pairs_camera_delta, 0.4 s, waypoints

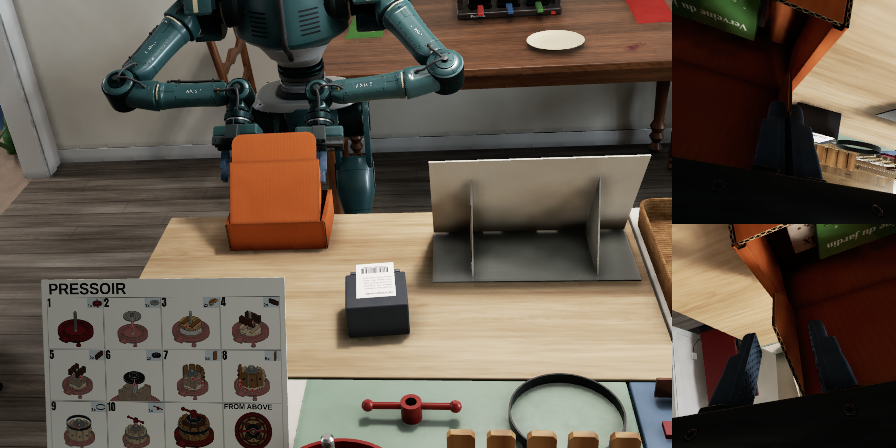R -237 -112 1908, -4 97 -26, 97 -3 -24, 40. L -37 -105 1879, 1 97 -26, 100 -2 -3, 2. Base. Camera 1021, -9 -85 -52

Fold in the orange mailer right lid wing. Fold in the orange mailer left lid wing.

R: position x=-22 y=-34 z=+3 rotation rx=+11.7 ry=+14.1 rz=-17.9 grip=+1 | L: position x=+0 y=+1 z=+0 rotation rx=+0.0 ry=-0.1 rz=+0.2 grip=-2 | base forward=+0 left=+0 turn_left=+0.0
